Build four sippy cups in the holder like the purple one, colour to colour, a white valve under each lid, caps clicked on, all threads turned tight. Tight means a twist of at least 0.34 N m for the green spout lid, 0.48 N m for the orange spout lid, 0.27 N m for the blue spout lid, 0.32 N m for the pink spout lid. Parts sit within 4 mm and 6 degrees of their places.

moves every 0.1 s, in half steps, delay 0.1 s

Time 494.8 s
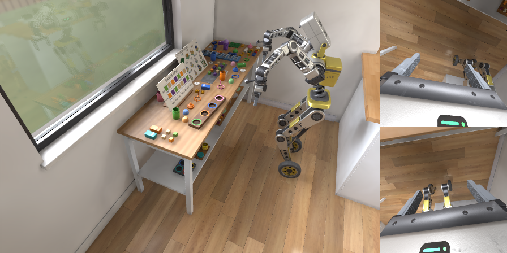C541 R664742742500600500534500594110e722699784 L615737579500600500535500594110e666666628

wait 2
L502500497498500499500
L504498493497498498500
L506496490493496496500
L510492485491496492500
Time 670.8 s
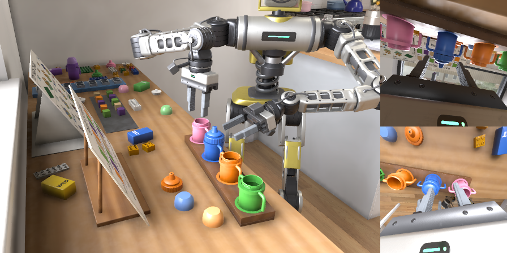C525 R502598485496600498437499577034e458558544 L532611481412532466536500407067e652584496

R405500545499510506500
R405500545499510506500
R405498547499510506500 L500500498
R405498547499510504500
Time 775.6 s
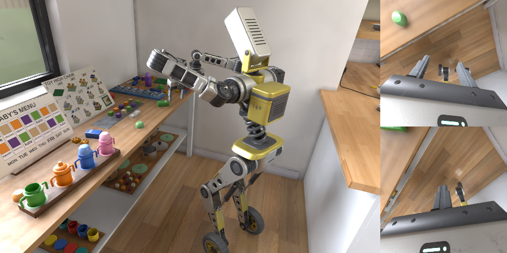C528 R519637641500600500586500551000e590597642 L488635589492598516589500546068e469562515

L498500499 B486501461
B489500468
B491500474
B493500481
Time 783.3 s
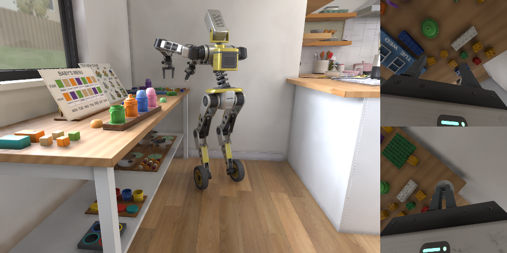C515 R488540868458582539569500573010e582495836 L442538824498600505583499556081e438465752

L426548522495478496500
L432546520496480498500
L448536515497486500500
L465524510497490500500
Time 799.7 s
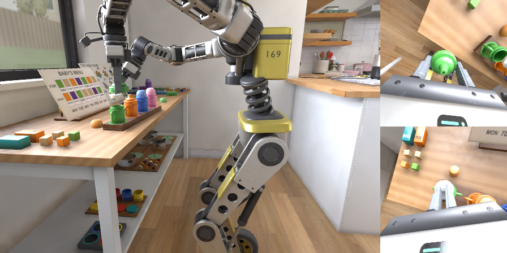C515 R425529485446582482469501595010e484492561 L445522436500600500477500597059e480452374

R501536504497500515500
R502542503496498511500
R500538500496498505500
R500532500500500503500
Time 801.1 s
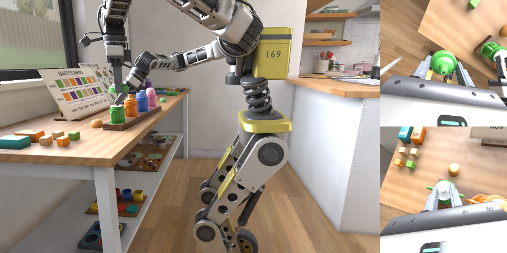C515 R426539486439577480468500595034e487499564 L445522436500600500477500597059e480452374

R534464512518488501533e496462508
R533474510534478502500
R524490504542470503500
R513504500548468503500
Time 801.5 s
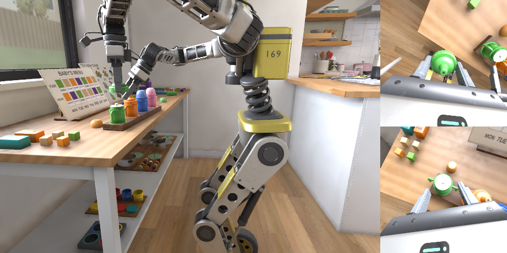C515 R433533488441580488455479587067e485491564 L445522436500600500477500597059e480452375

R507508499549468505500
R507508499548468503500
R507508499548468503500
R507508499548468503500e482468466
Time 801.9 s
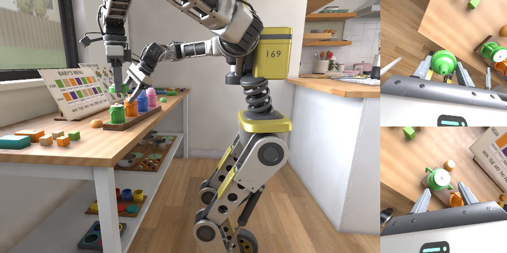C515 R434535488440580501439453563067e482487559 L445522436500600500477500597059e480452375

R507506499548468503500
R506506498548468503500
R506506498548468503500
R506506498548468503500 L500500503500498500500
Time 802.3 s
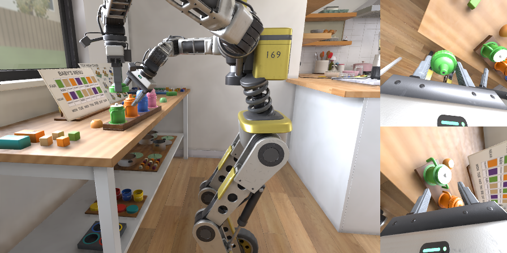C515 R436537488435574516429433519067e477480549 L445522436500600500477500597059e480453374

R506504498546468505500 L492500516500486500500
R506506498546468505500 L486498534500472500500
R506506498548468503500 L479500552500460500500
R505504496548468503500e493474458 L473502564500450500500e469486564
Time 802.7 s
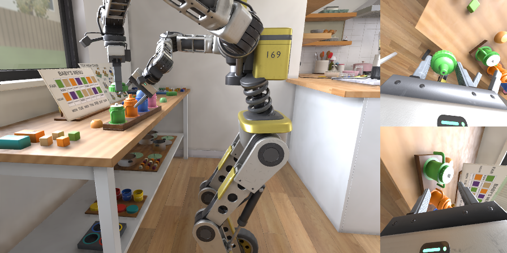C515 R437538487427564524431431476067e475476541 L442522443500600500458500591059e476451381

R505504496548468503500 L471504570500444500500e471486573
R505504496546468505500 L471506570501442502500
R506506495546468505500 L471510570501442502500
R505504494548468503500 L471512570501442502500
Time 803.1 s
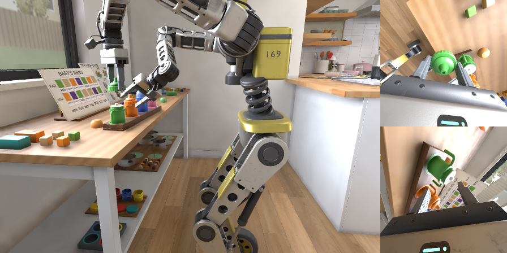C515 R438539487420553527443443441067e474472534 L436523456500600500427500569059e471450394

R505504494548468503500 L471516570501442502500
R507504492546468505500 L471520570500442500500e486512579
R507504492548468503500 L471522568500444500500e490514581
R504506492548468503500 L473522564501448502500
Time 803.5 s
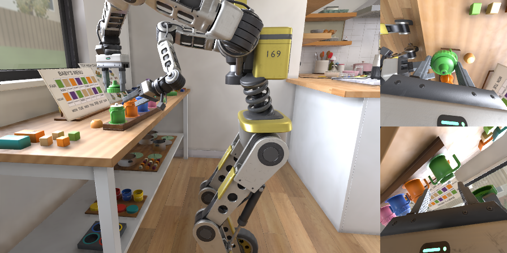C515 R440540485412542523463469413067e474469525 L430527472500600500405501530059e467452411

R501518492544470504500e501510469 L479518549501458502500
R498532494538474503500e496536488 L486514534500472500500
R493540498524484502500e494550505 L493508518500486500500
R490538500508494501500e494550515
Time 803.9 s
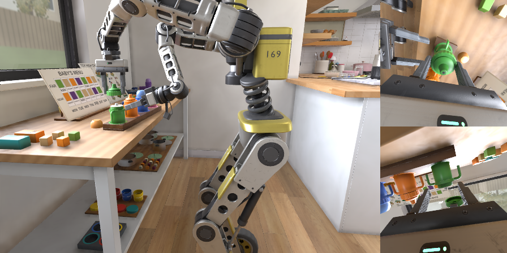C515 R439545484407533515483498401067e474471519 L426530482500600500400500503059e465457424

R494524502e497534512
R498508501500500500500
hold
hold
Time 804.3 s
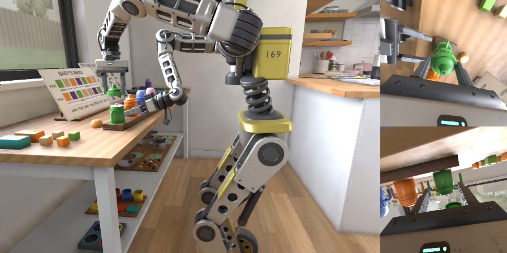C515 R438549484406532515484500401067e474478521 L426530482500600500400500502059e465457425

hold
R482508503e498510517 L499516506
R462514507e498526530 L500532513
R453518508499502498500 L498542517
R455516507e502532532 L499544516
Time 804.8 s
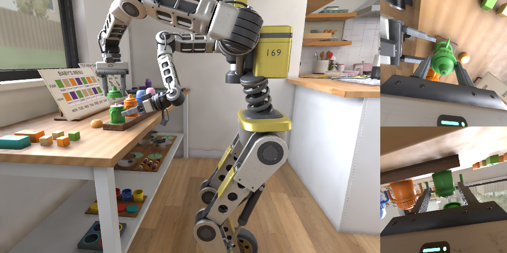C515 R434550484407532515484500401067e473480524 L426534483500600500400500503059e465459426

R459512506500500500500e503536536 L500534510
R469514509e504532528 L498528504
R481506505e503518513 L500522500
L502516499
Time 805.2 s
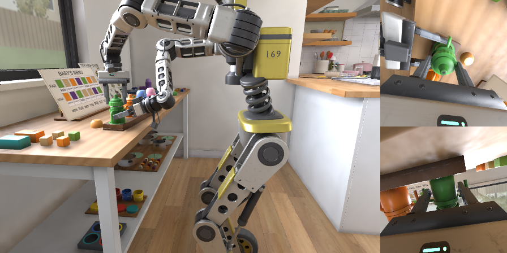C515 R425554486407533516483500401067e474488531 L425542486500600500400500502059e464464429

L500510500
Re502510509
hold
hold
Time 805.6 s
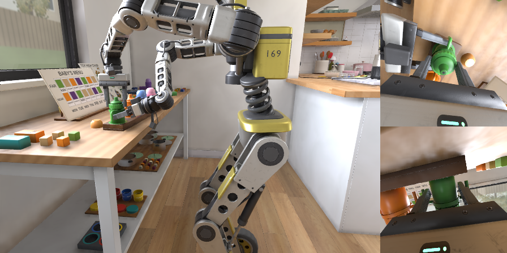C515 R425554486407533516483500401067e474489532 L426544486500600500400500502059e464465430

hold
R500500500500500500460
R500500500500500500460e502508509
R500500500500500500460e502510509
R500500500500500500490
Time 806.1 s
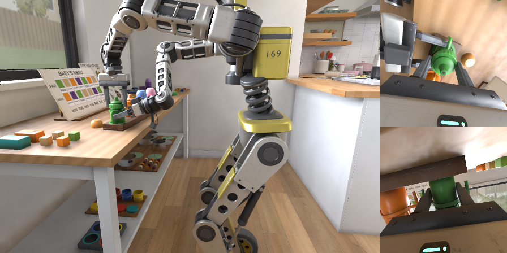C515 R425554486407533515484500401056e474490533 L426544486500600500400500503059e464465430

R500500500500500500490
R500500500500500500490
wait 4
L499502498500544500500
L499504498500588500500
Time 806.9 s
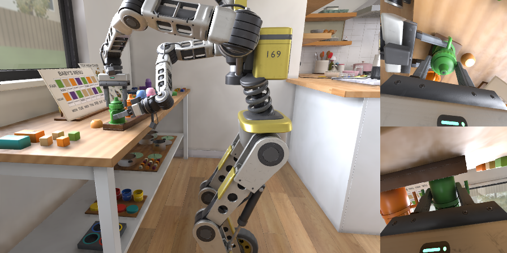C515 R425554486407533515484500401056e474490534 L426544486500600500400500507059e464465430

L497504500500604500500e496512495
L497504500500606500500
L498504501500606500500
L500504500500606500500e498510494
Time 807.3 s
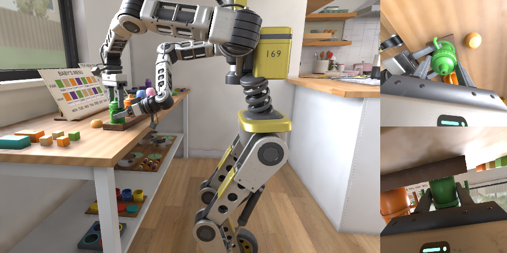C515 R425554486407533516483500401056e474490533 L425544486500600500434500575059e463468428

L500504500500606500500
L500504500500606500500
L500504500500606500500e498510497
L500504500500608500500
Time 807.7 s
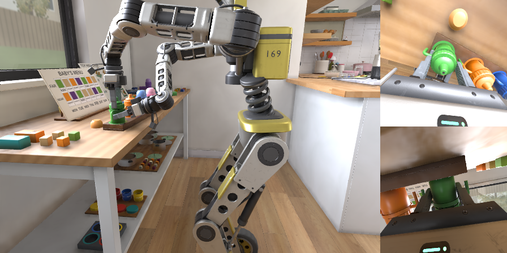C515 R425554486407533516483500401056e474490533 L425544486500600500517500599059e462471427

L500502500500608500500
L500502500500606500500e499506498
L500502500500606500500
L500502500498606501500
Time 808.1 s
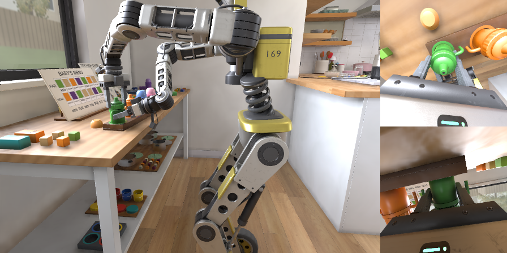C515 R425554486407533516483500401056e474490533 L426544486500600500583500556059e462473426

L500502500498604501500
L500504500500604500500e500504497
L500504500500606500500
L500502500498606501500
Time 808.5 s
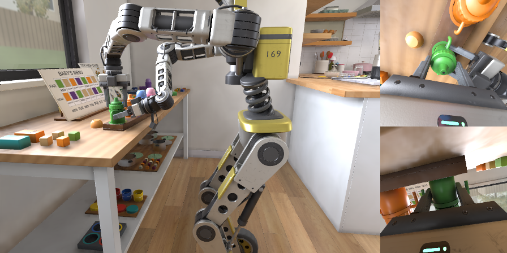C515 R425554486407533516483500401056e474490533 L426544486500600500598500479059e462474426

L500502500498606501500
L499504498500606500500e500502497
L499504498500606500500
L499502498498606501500
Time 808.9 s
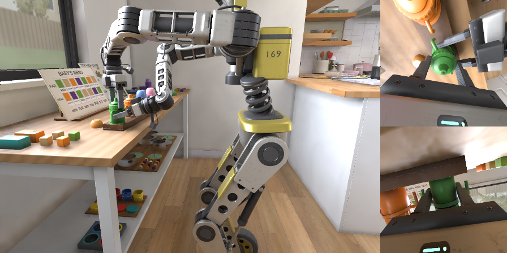C515 R425554486407533516483500401056e474490533 L426544486500600500553500415059e462476425

L499502498500604500500
L499504498500604500500e500502497
L499504498500606500500
L499504498500602500500
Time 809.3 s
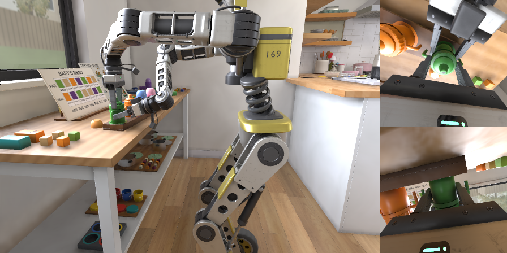C515 R425554486407533516483500401056e474490533 L426544486500600500476500403059e462477425

L499502498500580500500
L499502498501556502500
L499502498500534500500
L499502498500520500512
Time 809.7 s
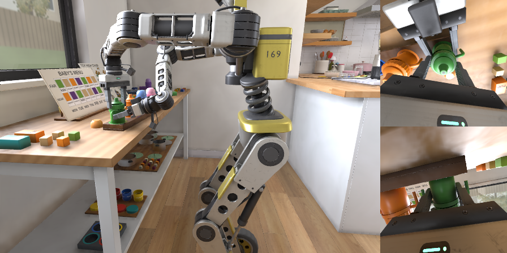C515 R425554486407533516483500401056e474490533 L426544486500600500437500422059e461478424

hold
hold
hold
L501500502500492500500e501490502
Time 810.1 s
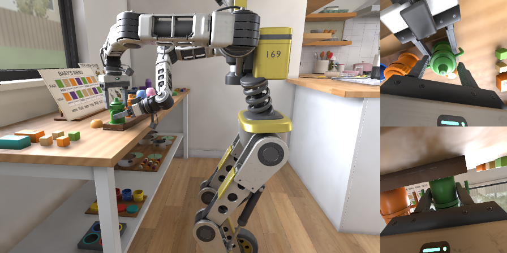C515 R425554486407533515484500401056e474490533 L426545486500600500433500426071e461479424

L501500502500454500500
L500500500500414500500
L500500500500396500500
L500500500500392500500e501490502
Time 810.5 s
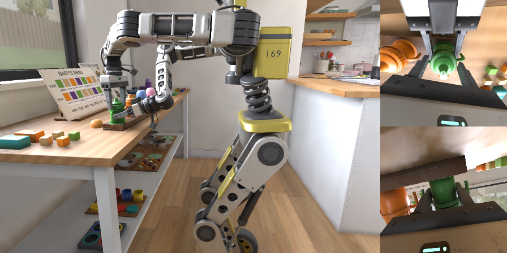C515 R425554486407533515484500401056e474490533 L426545486500600500471500404071e461478424

L500500500500390500500
L498498501500390500500
L500500500500392500500e499496506
L501500502500392500500
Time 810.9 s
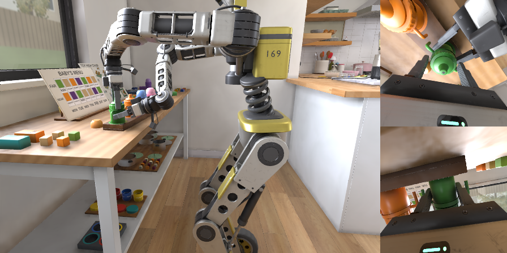C515 R425554486407533516484500401056e474490533 L426545486500600500560500420071e462476425

L500500500500392500500e501488504
L498500501500390500500
L498500501500390500500
L500502500500392500500
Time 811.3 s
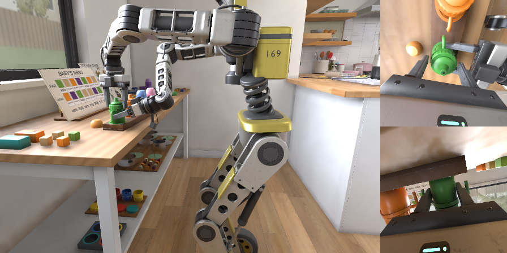C515 R425554486407533515484500401056e474490533 L426545486500600500600500490071e462475425

L500500500500392500500e501492504
L500500500500392500500
L500498500500392500500e502486506
L499500498500390500500
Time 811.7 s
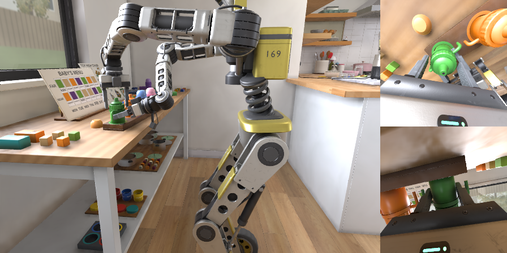C515 R425554486407533515484500401056e474490533 L426545486500600500581500558071e462474426

L499500498500390500500
L500500500500396500500e502490503
L500500500500418500500
L500500500500444500500
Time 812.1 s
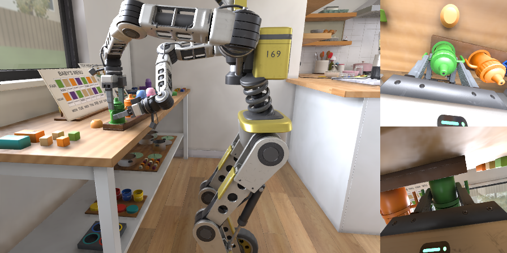C515 R425554486407533515484500401056e474490533 L425545486500600500509500600071e462471427

L499500498500466500500
L499500498500482500500
L500500500500492500500
hold
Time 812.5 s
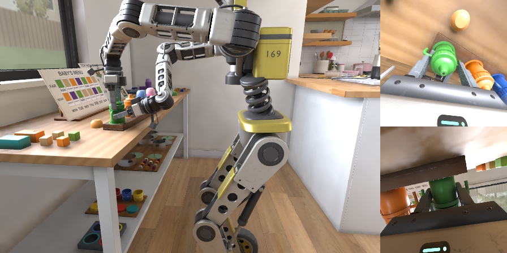C515 R425554486407533515484500401056e474490533 L425545486500600500492500600071e462471427

hold
L500500500500500500481
hold
hold
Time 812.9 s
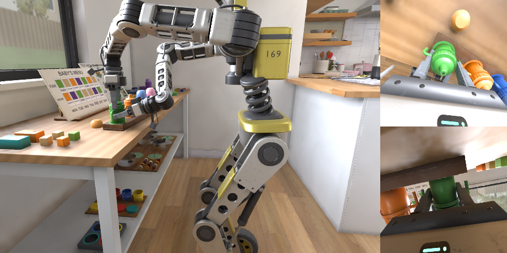C515 R425554486407533515484500401056e474490533 L425545486500600500491500600058e462471427

hold
L500500500500508500493
L500500500500544500504
L500500500500582500500e500500500
L500500500500598500500
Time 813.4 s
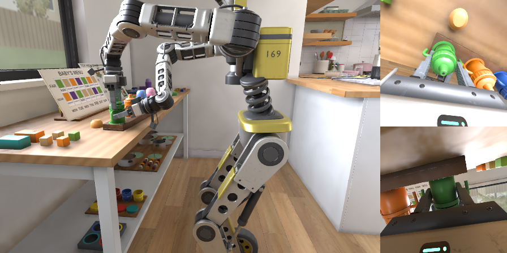C515 R425554486407533516483500401056e474490533 L425545486500600500514500599058e462471427

L500502500500602500500
L500502500500602500500
L500502500500602500500e499506498
L500502500500602500500
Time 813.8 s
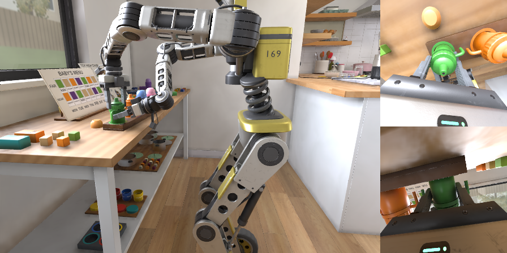C515 R425554486407533516483500401056e474490533 L425545486500600500573500568058e462473426

L500502500500604500500
L500504500500604500500e499510498
L500504500500602500500
L499504498498602501500
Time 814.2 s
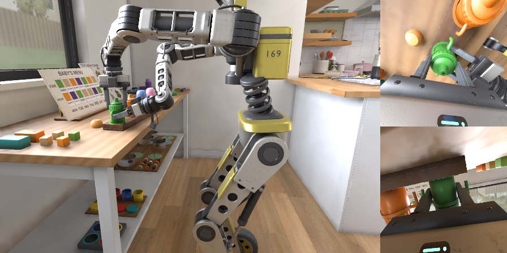C515 R425554486407533516483500401056e474490533 L426545486500600500599500487058e462475425

L499504498498600501500e500502500
L499504498500582500500
L499504498500562500500
L499504498498548501500
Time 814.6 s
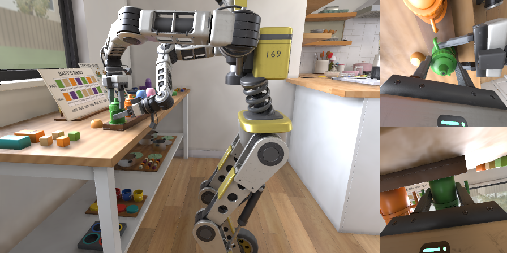C515 R425554486407533516483500401056e474490533 L426545486500600500573500432058e462476425

L499504498498542501500
L499504498500536500500
L499504498500530500500
L500504497498522501500
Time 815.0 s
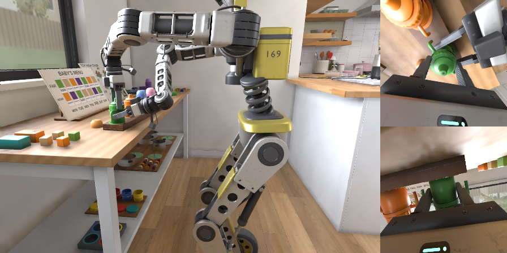C515 R424554486407533518480500402056e474491533 L426545486500600500552500415059e462477425

hold
L502504499
hold
hold
L500500500500500500500
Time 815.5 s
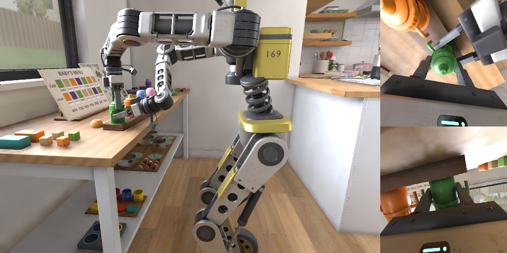C515 R424554486407533519480500402056e474491533 L425545486500600500547500412058e462477425

hold
hold
hold
R502500499500496500511 L500500500500506500516
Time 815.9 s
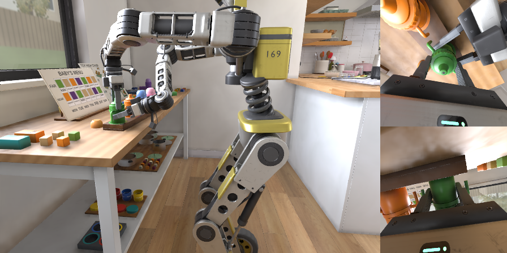C515 R425554486407533517482500402056e474490533 L425545486500600500548500412058e461477425

L502502499500510500500
L502504499498510501500
hold
hold
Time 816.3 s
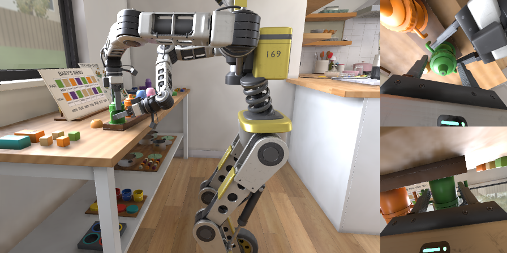C515 R425554486407533516483500401067e474490533 L426546486499600500544500410074e461477424

hold
R522492496 L500478500
R545480493 L500456500
R555458490 L500436500
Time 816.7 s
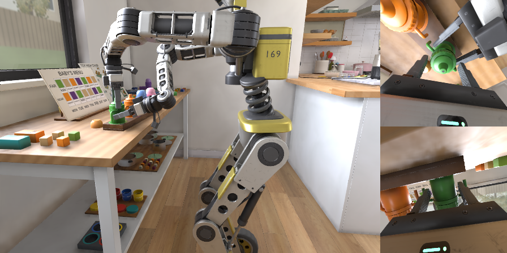C515 R428553486407533515484500401067e474490534 L426542486499600500543500410074e462477424

R555438496499502498509 L501428502
R537432522491512489500 L501438502
R518436549483522478500 L500458500e504474502
R505450572474528470500 L500480500
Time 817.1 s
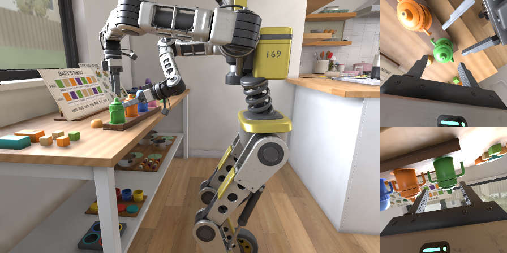C515 R438540488410539519478496403076e474484537 L426529486499600500544500410074e462470424

R500464581470532465500 L500494500
R498474585470534465500e539472593
R498478582470532465500e546474589 L500500500
R500482581469532463500
